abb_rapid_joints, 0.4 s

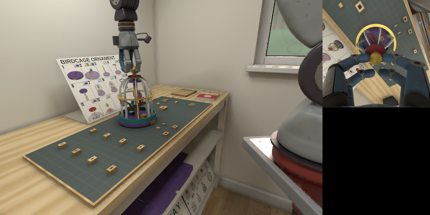R joints 42 28 92 0 60 -153, 725 -387 1009, 0 0 -100, -37 93 0, 21, tips 19 -19 130, 18 18 130, -18 12 127, -18 -11 127. Torso joints 378. Base. Camera 641 311 1105, -4 -94 -33, -100 5 -2
MoveAbsJ [41.8,27.9,92.1,-0.1,60.0,-153.3], vmax, fine, tool0;
g_MoveTo 21.3;
Set_thumb [18.9,-19.2,129.8];
Set_index [18.4,18.1,129.8];
Set_middle [-18.4,11.7,127.4];
Set_ring [-18.4,-10.9,127.0];
Set_torso [378.0];
Set_base [0.0,0.0,0.0];

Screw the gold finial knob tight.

MoveAbsJ [43.1,29.2,90.0,0.0,60.9,-98.4], vmax, fine, tool0;
g_MoveTo 6.0;
Set_thumb [17.9,-13.2,127.8];
Set_index [18.4,9.1,126.8];
Set_middle [-18.4,7.7,126.4];
Set_ring [-18.4,-7.6,126.5];
Set_base [0.0,-0.1,0.0];
